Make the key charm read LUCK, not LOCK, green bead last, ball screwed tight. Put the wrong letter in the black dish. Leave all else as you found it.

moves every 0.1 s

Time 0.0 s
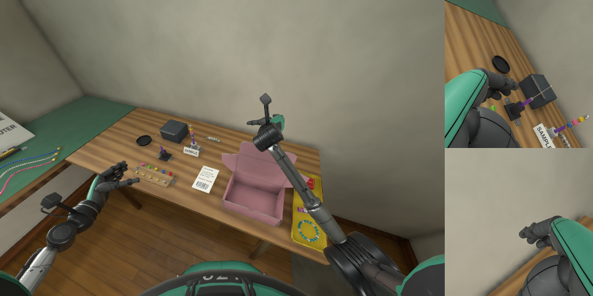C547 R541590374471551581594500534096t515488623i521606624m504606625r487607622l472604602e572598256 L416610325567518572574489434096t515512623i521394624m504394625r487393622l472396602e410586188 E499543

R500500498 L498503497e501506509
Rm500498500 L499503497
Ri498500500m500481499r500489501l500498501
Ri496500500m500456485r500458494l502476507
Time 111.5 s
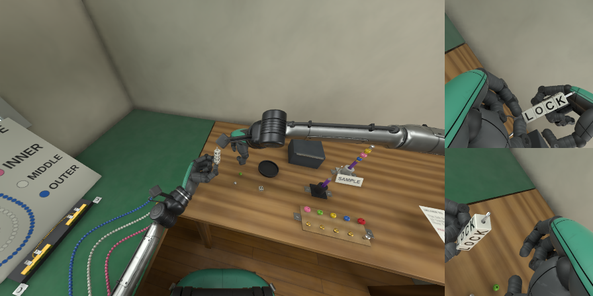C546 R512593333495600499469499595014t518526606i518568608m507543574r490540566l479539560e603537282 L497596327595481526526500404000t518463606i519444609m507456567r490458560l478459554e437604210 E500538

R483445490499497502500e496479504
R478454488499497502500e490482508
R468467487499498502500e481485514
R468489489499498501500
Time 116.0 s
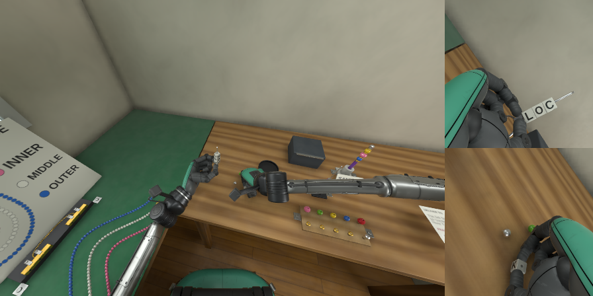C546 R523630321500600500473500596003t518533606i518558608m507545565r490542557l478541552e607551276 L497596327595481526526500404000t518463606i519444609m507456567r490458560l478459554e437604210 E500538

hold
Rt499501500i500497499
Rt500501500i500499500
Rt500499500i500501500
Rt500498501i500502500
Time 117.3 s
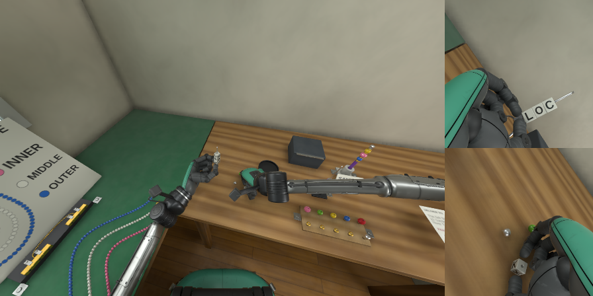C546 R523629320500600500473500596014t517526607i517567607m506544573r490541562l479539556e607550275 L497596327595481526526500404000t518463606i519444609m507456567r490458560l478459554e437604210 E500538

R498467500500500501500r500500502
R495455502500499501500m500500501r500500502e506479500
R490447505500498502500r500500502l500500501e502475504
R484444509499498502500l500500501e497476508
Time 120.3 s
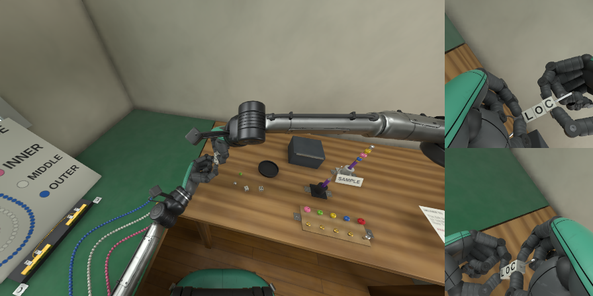C546 R496588327491600497466500594005t517531606i518559608m506544574r490540566l479539559e594534289 L497596327595481526526500404000t518463606i519444609m507456567r490458560l478459554e437604210 E500538

R500499500t501504498i501496498l501500497
R501491500t500504499i501495498m500500497r500500497l501500497
R502483500t500503499m500500497r500500497
R502479500m500500497r500500497l500500498
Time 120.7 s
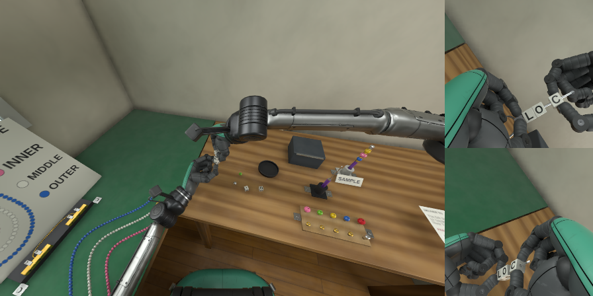C546 R497585327491600497466500594003t518533606i518559608m506544570r490540562l479539555e594533289 L497596327595481526526500404000t518463607i519445608m507456567r490458560l478459554e437604210 E500538

R503478501m500500497r500500497l500501498
R505477502
R509480502m500500497r500501498l500501499
R520493501500500499500e515493489
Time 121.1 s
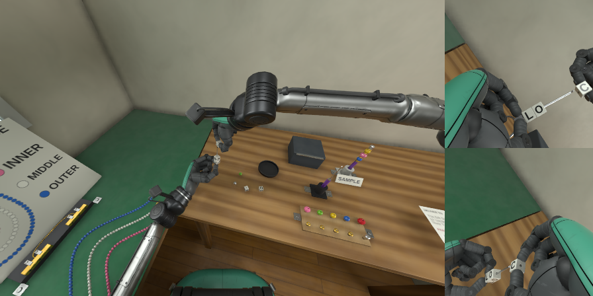C546 R499576328491600497466499594003t518533606i518559608m506544567r490540559l479540553e596529287 L497596327595481526526500404000t518463607i519445608m507456567r490458560l478459554e437604210 E500538

R530510499500501498500
R529530490500502498500m500501499r499501499l500501499
R521546480500502498500
R515553474501503497500
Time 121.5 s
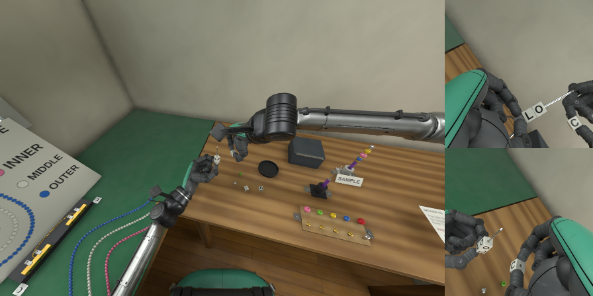C546 R510587324493600498468500595003t518533606i518559608m506545565r490541558l478541552e605533281 L497596327595481526526500404000t518463607i519445608m507456567r490458560l478459554e436604210 E500538

R513554474501503496500e506522493
R512554474501503496500e504522494
R512554476501503497500e503524494
R509553481501502498500e500525495
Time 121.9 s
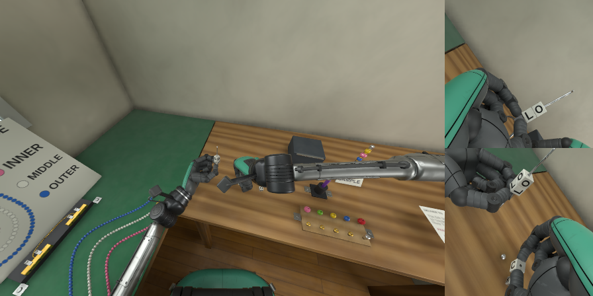C546 R516610313498600499472500596003t518533606i518559608m506545564r490541558l478541552e607543278 L497596327595481526526500404000t518463607i519445608m507456567r490458560l478459554e437604210 E500538

R506550488501501498500e496524498
R503540494e494519499
R501530498500501499500e495514500
R500519500e496509501
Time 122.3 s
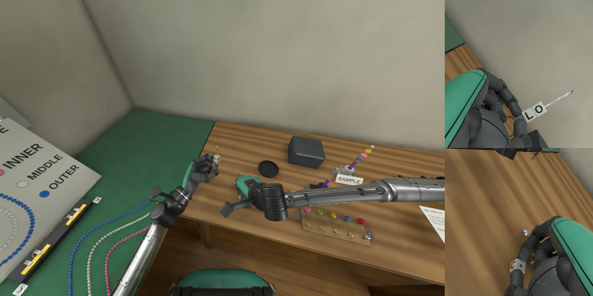C546 R517627310500600500473500596003t518533606i518559608m506545564r490541558l478541552e605551277 L497596327595481526526500404000t518463607i519445608m507456567r490458560l478459554e437604210 E500538

R500512500
hold
R500501500
hold
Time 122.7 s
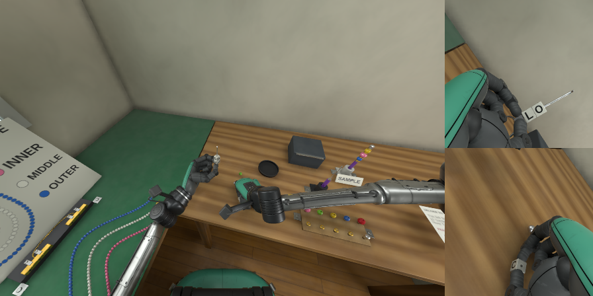C546 R517630310500600500474500596003t518533606i518559608m506545564r490541558l478541552e604552278 L497596327595481526526500404000t518463607i519445608m507456567r490458560l478459554e437604210 E500538

hold
Rt500501500i501497499
Rt500500501i500499500
Rt500499500i500501500
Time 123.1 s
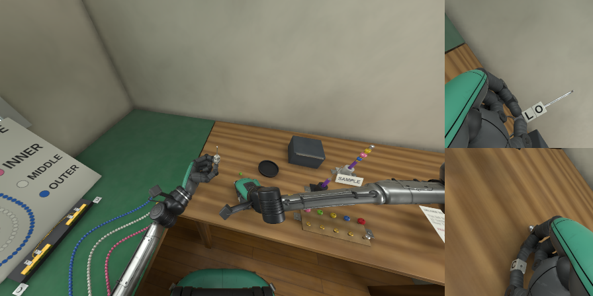C546 R517630310500600500474500596004t518533606i519559608m506545564r490541558l478541552e604553278 L497596327595481526526500404000t518463607i519445608m507456567r490458560l478459554e437604210 E500538

Rt500498500i500502500
Rt500497500i500503500
Rt500496501i499503500
Rt499494500i498507500m500499504r500500502l500499502
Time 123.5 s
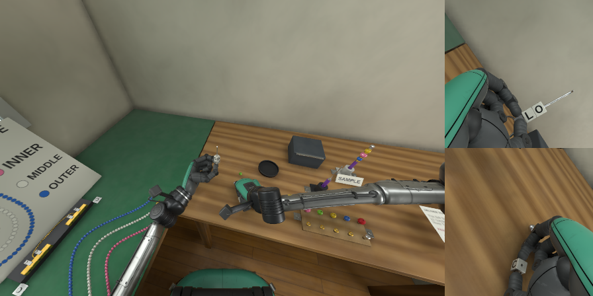C546 R517630310500600500474500596009t518529607i518562608m506545565r490541558l478541552e604553278 L497596327595481526526500404000t518463607i519445608m507456567r490458560l478459554e437604210 E500538

Rt499497500m500500506r500500504l501498503
Rm500499507r500499503l501498503 Lt500497498
Ri500501499m500500505r500500502l501498503
R500494500m500500504r500500502
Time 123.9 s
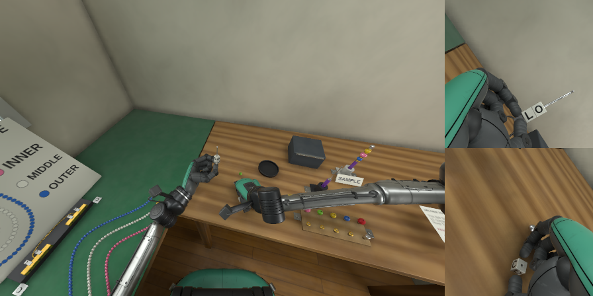C546 R517630310500600500474500596014t517527607i517567608m506544572r490541562l479539556e604553278 L497596327595481526526500404000t518463606i519445608m507456567r490458560l478459554e437604210 E500538

R500483500m500500502r500500502l500500502
R499470502500499501500r500500502l500500502
R498459504499499502500r500500502e507477500
R495452509498499503500r500500502
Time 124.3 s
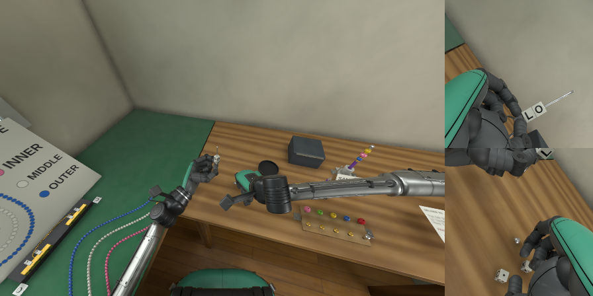C546 R517617311498600499473500596014t517527607i517568607m506544574r490541564l479538558e607547277 L497596327595481526526500404000t518463606i519445608m507456567r490458560l478459554e437604210 E500538

R492449516497498504500r500500502l500501501
R489450520497497505500
R488450523497497505500
R487451524497497505500e495477507
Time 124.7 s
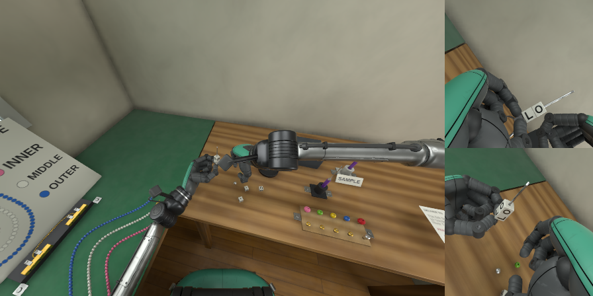C546 R512595319491600495469502595014t517527607i517568607m506544574r490541566l478539559e607538278 L497596327595481526526500404000t518463606i519445608m507456567r490458560l478459554e437604210 E500538

R487451525497497505500
R483453523497498505500
R477456519497498505500
R474476510498498504500
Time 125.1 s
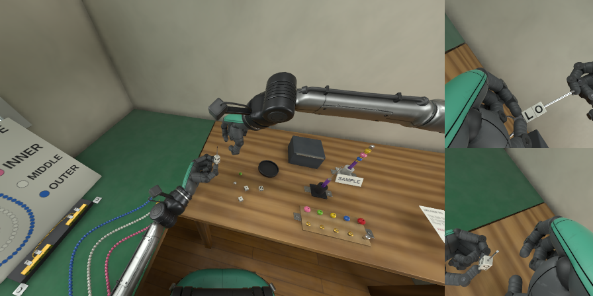C546 R503576328485598491466504594014t517527607i517568607m506544574r490541566l478539559e602530283 L497596327595481526526500404000t518463606i519445608m507456567r490458560l478459554e437604210 E500538

R475507500e483501513
R481529495499500501500
R490533496
R497528498
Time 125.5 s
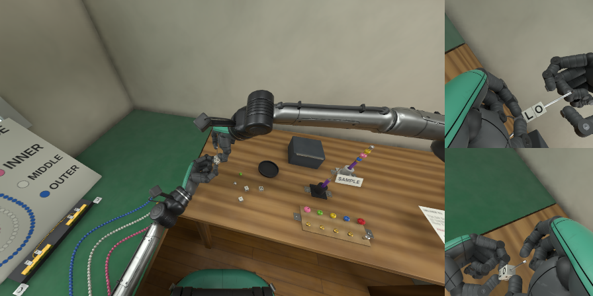C546 R497587327484598489465505594014t517527607i517568607m506544574r490541566l478539559e597533287 L497596327595481526526500404000t518463606i519445608m507456567r490458560l478459554e437604210 E500538

R499521498
R500513498
R500505499
hold
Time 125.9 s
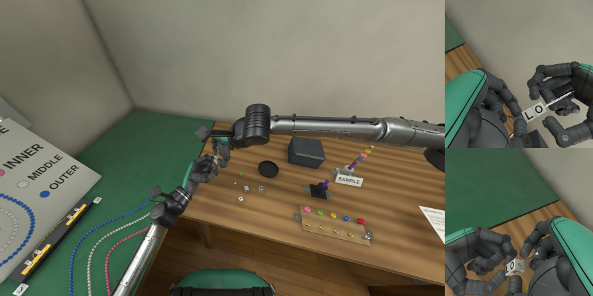C546 R497592327484598489465504594014t517527607i517568607m506544574r490541566l478539559e596536287 L497596327595481526526500404000t518463606i519445608m507456567r490458560l478459554e437604210 E500538

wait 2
Rt500503500i500498500
Rt500505500i500495500
hold
Ri500495500
Ri500495500
